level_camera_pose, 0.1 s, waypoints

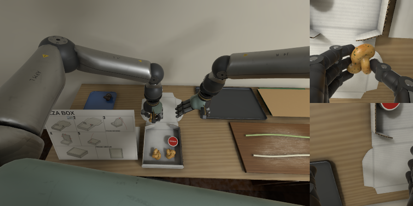R 197 589 351, -10 99 1, -99 -10 3, 126, tips 0 -82 141, 23 81 143, 0 81 143, -23 81 143. L -14 633 360, -3 100 5, -100 -3 2, 23, tips 0 21 144, 23 -19 146, 0 -20 147, -23 -19 146. Base. Head 9 54. Camera 750, 0 82 58, 100 0 0
R549647338490599501401490503126t500500500i500500500m500500500r500500500 L496658340497600505400497502023t500500500i500500500m500500500r500500500 B500500500 E500500

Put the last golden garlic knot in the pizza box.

L503660319499600503400499499021t500499500i500499500m500501499 E499499
